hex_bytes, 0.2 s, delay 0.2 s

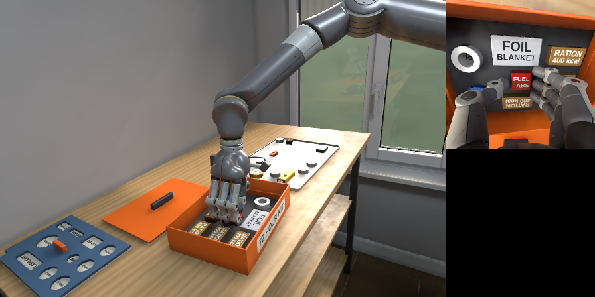R -12 439 678, -6 99 -11, -48 -12 -87, 47, tips 0 -36 176, 30 31 177, 0 35 178, -30 33 178. Base. Camera 484, -3 35 94, 100 9 0

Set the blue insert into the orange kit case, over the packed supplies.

8077DD77E8007FE81CAC3800800800800800800800800800800800800800800800
